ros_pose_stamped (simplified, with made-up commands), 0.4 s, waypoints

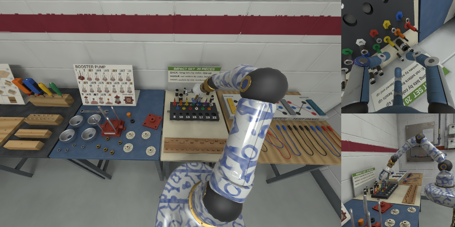R 660 32 144, 48 35 -80, 66 46 60, 41, tips 0 -29 147, 24 14 146, -25 14 147. Base. Camera 16 154 727, 63 2 -78, 3 -100 0
pose: {position: {x: 0.6603, y: 0.0320, z: 0.1440}, orientation: {x: 0.436, y: 0.843, z: 0.282, w: 0.140}}
gripper: {position: 0.0409}
thumb: {thumb_x: 0.0000, thumb_y: -0.0288, thumb_z: 0.1469}
index: {index_x: 0.0243, index_y: 0.0143, index_z: 0.1464}
middle: {middle_x: -0.0246, middle_y: 0.0141, middle_z: 0.1466}
base: {forward: 0.0000, left: 0.0000, turn_left: 0.000}

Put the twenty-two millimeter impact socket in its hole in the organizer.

pose: {position: {x: 0.7307, y: 0.0825, z: 0.1345}, orientation: {x: 0.514, y: 0.832, z: 0.164, w: 0.126}}
gripper: {position: 0.0415}
thumb: {thumb_x: 0.0000, thumb_y: -0.0286, thumb_z: 0.1469}
index: {index_x: 0.0245, index_y: 0.0145, index_z: 0.1464}
middle: {middle_x: -0.0253, middle_y: 0.0140, middle_z: 0.1465}
base: {forward: -0.0003, left: -0.0001, turn_left: 0.000}
